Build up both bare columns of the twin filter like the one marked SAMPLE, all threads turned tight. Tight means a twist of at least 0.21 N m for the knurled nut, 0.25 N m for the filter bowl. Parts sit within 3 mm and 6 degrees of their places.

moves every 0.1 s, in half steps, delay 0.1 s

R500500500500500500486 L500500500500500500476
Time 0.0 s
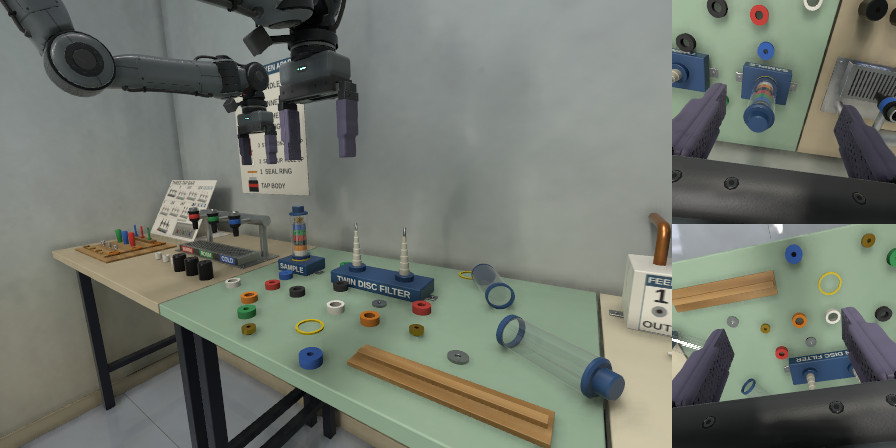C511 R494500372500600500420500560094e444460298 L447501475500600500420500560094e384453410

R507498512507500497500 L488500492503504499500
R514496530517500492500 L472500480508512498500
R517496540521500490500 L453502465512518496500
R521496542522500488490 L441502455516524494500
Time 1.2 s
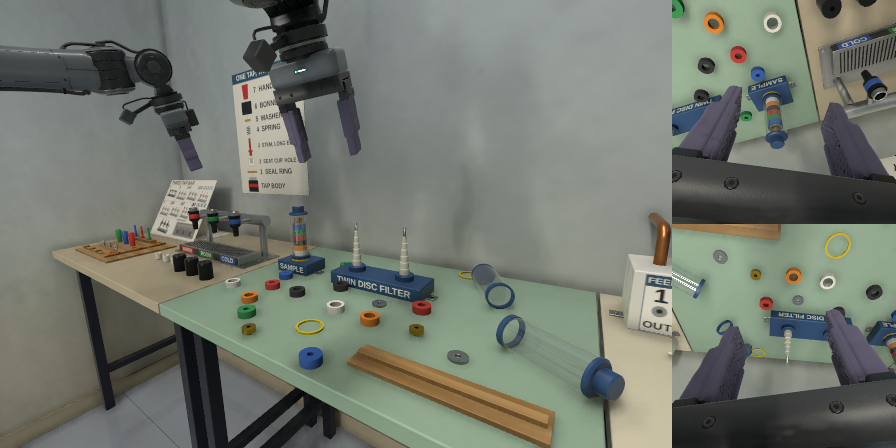C511 R498499370521594528405513530070e445453275 L410501447520593532459478589070e329455374

R496502462506470480500 L434498448520528494500
R498500463506470480500 L438498449519526493500
R495502463505468482500 L445498456516522494500
R496502462505470482500 L458500466512518496500
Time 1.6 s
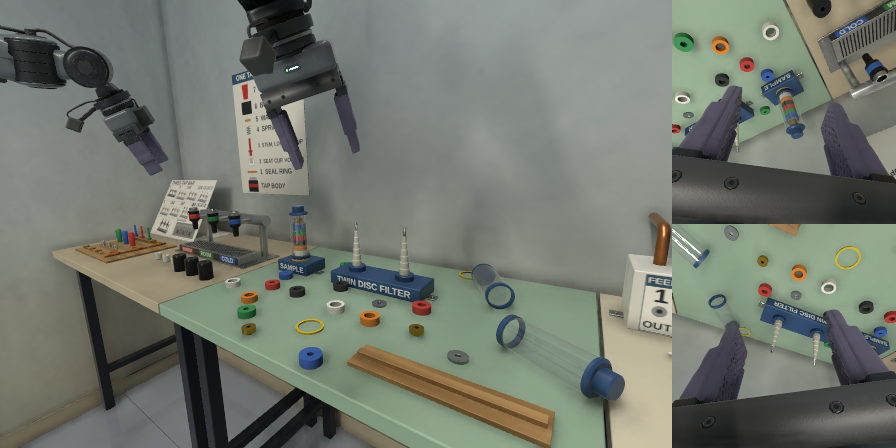C511 R497500361527589537404526507070e463440253 L396500436531586539476467591070e299437375

R497502467505474484500 L475500479517536511500
R496500476503480488500 L490500494528566530500
R500498488494464480500 L499500502535586539500
R500500496480432464500 L501500503536590544500
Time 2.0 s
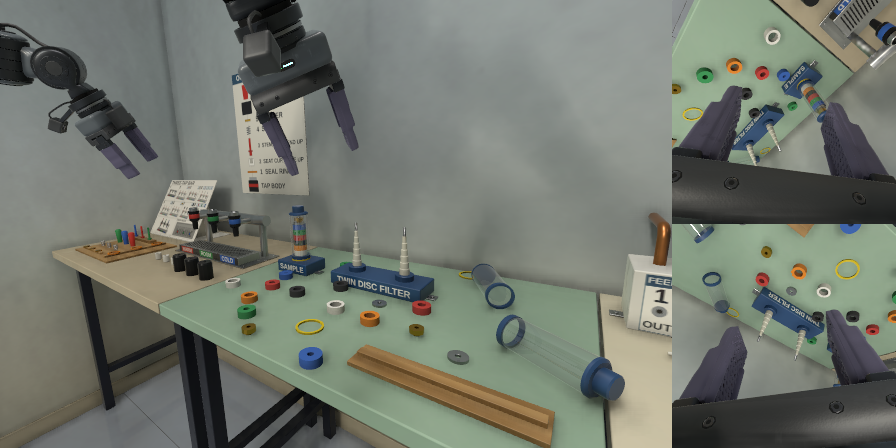C511 R497500356529585544409539485070e470430245 L393500433534585541525450583070e291428385

R503500499471414456500 L502500501536590544500
R503500499468410453500 L501500498536592544500
R499502502466410452500 L500500500536592544500
R500500500469410452500 L500500500537590543500
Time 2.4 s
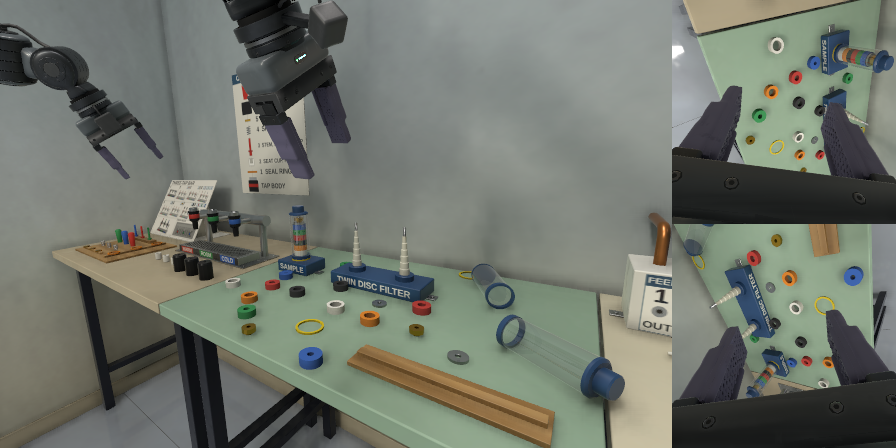C511 R497500356530585544459553426070e487424246 L393500433534585540584454527070e290424401

R500500500469408452500 L499500502537590543500
R498500499468408453500 L501502498536592544500
R499500502468408453500 L500500500534586540500
R500500500468408453500 L500500500530574535500
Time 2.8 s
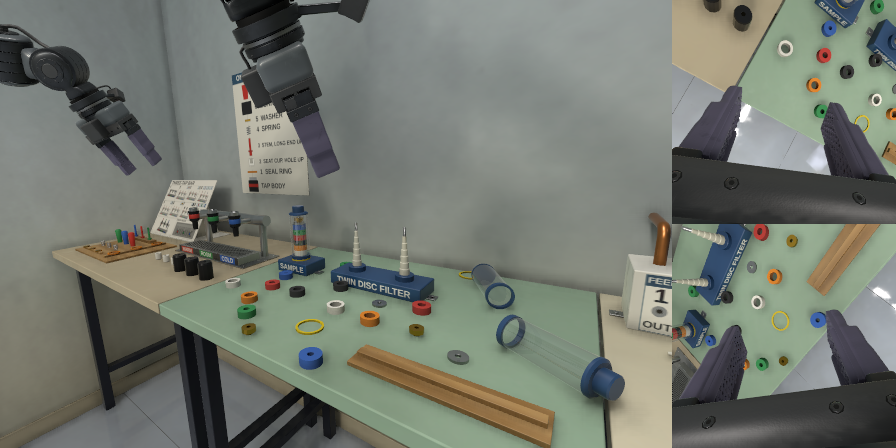C511 R497500356529585544537533413070e500420250 L393500434534585541588486455070e291420412

R498500499471416456500 L500500500520550525500
R501500498475428461500 L500500500508520510500
R500500500483450475500 L500500500502504501500
R500500500492480490500
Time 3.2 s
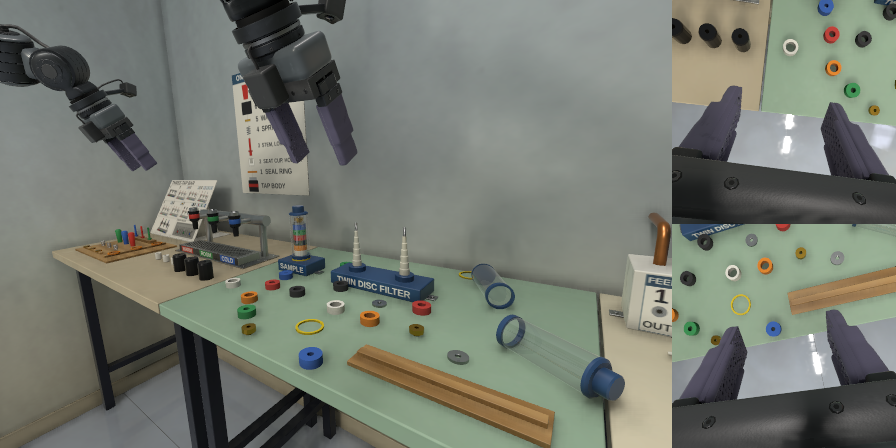C511 R497500356530585544582501443070e506417253 L393500434534585541577500436070e292419415

hold
R497500501500500500500
hold
hold
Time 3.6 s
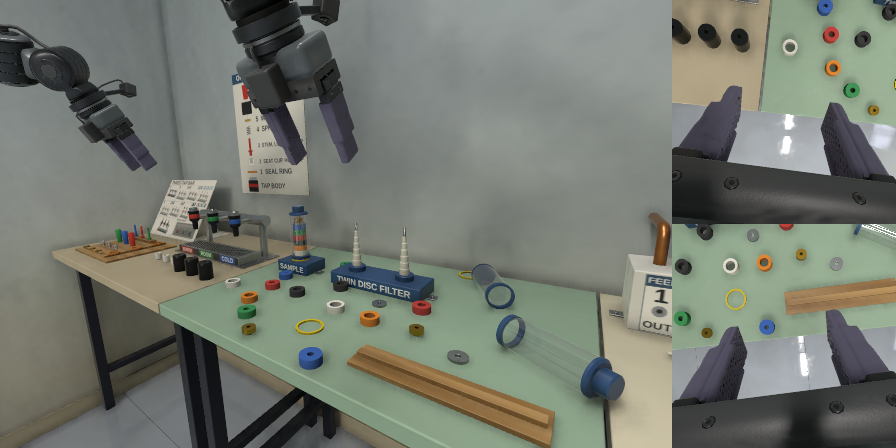C511 R497500356530585544583500444070e506417253 L393500434534585541577500436070e292419415

B503499500
B510496500
R503500502 B519491500
B529486500
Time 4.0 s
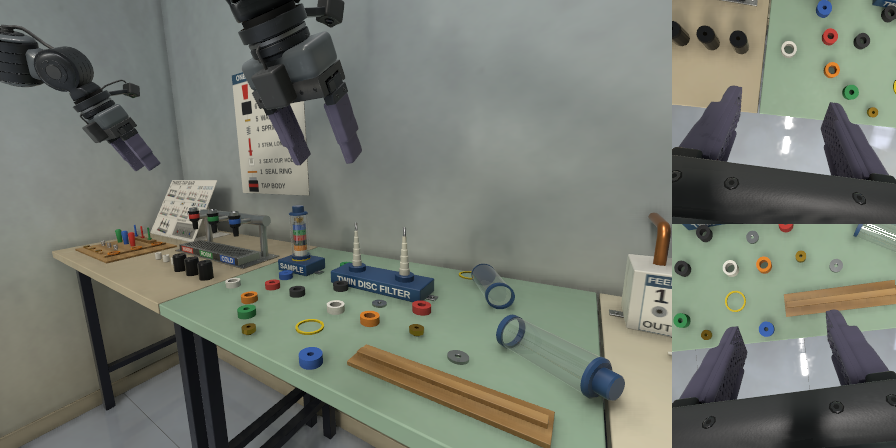C511 R501500358530585544583500444070e510417256 L397500436534585541577500436070e296419417

B537483500
B544480500
B550477500
B555474501
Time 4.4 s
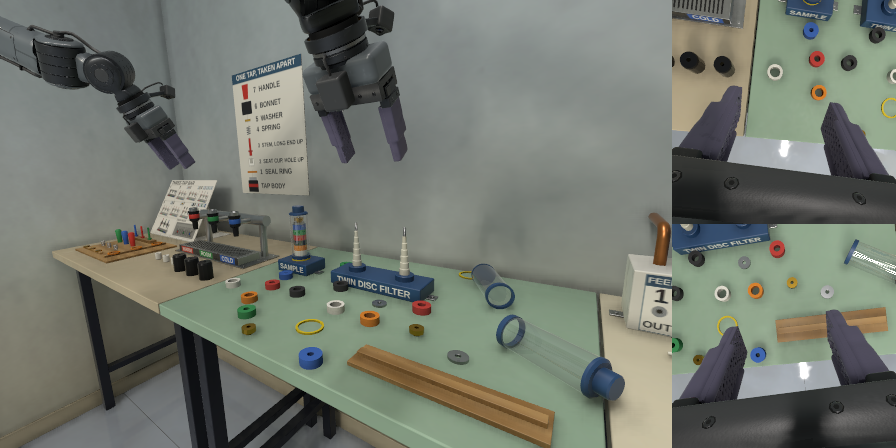C511 R519500368530585544583500444070e529417266 L416500446534585541577500436070e315419427

B557473501
B558473500
B558473500
L500500500 B557474500
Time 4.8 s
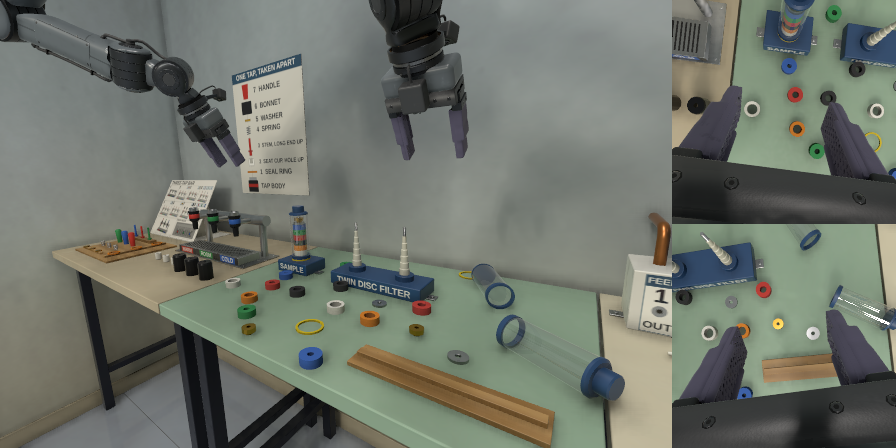C511 R545500382530585544583500444070e554417280 L441500459534585541577500436070e340419440

B554475500
B549478500
B542481500
B534484500
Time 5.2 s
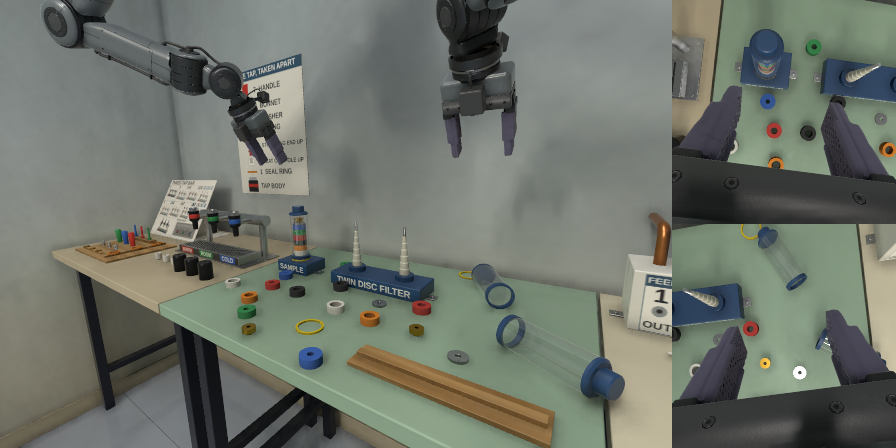C511 R567500394530585544583500444070e576417291 L463500471534585541577500436070e361419452

B526487500
B518491500
B509496500
hold
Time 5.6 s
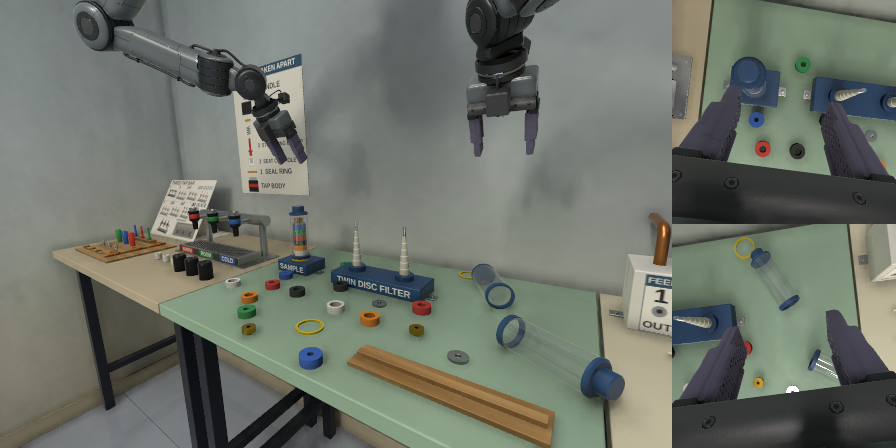C511 R575500398530585544583500444070e584417296 L472500476534585541577500436070e370419456

hold
hold
hold
hold
E512502
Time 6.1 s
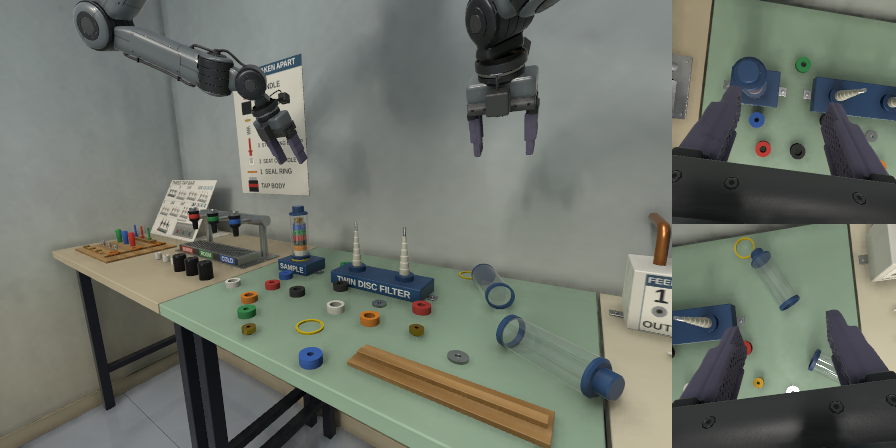C511 R575500398530585544583500444070e584417296 L471500475534585541577500436070e370419456

E537505
E563508
E576509
E566508
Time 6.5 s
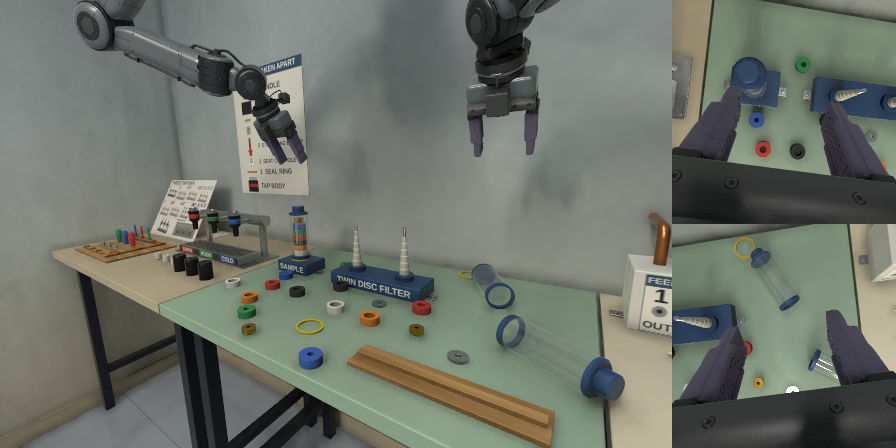C511 R575500398530585544583500444070e584417296 L471500476534585541577500436070e370419456

hold
hold
hold
hold
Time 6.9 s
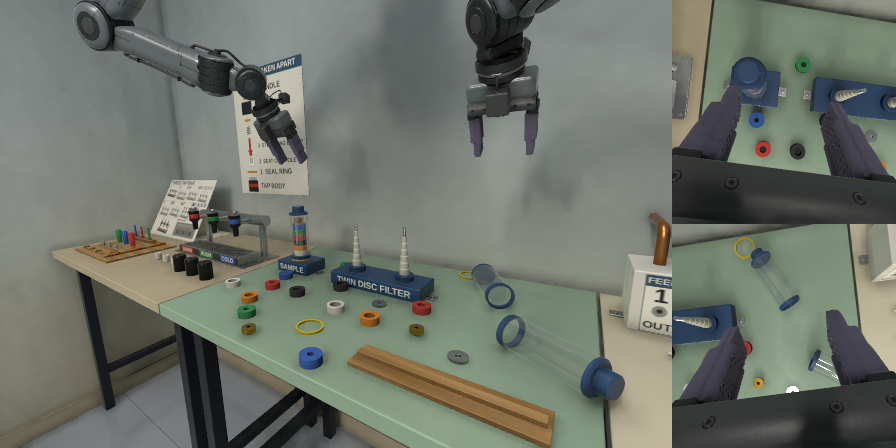C511 R575500398530585544583500444070e584417296 L471500476534585541577500436070e370419456

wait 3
R500502500 L500502500
R500512500e500512500 L500514500e500514500
R500528500e500530500 L500528500e500530500
R500542500e500542500 L500542500e500542500
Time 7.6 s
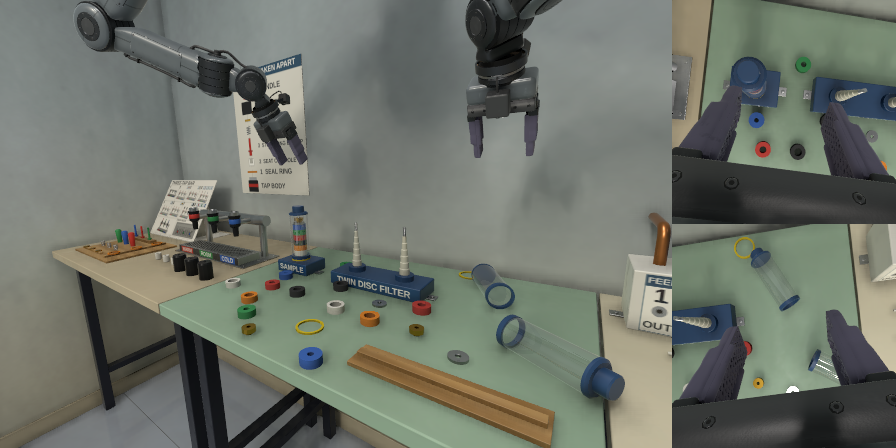C511 R575502398530585544583500444070e584421296 L471503476534585541577500436070e370423456

R500550500e496548501 L500550500e502546499
R500550500e496546501 L500550500e502546496
R500544500e498542501 L500544500e500542497
R500538500e500538500 L500538500e500538500
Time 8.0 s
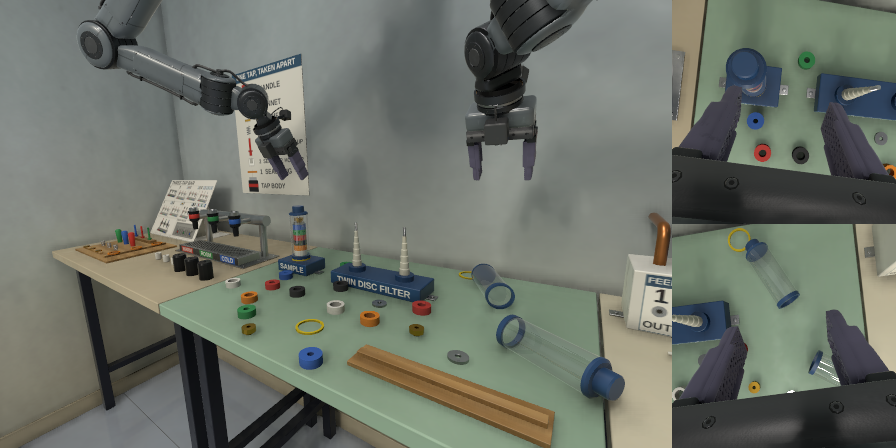C511 R575513398530585544583500444070e583431296 L471513476534585541577500436070e370433456

R500536500e502536499 L500536500e500536503
R500534500e503536500 L500532500e500536503
R500522500e507528500 L500522500e496528505
hold
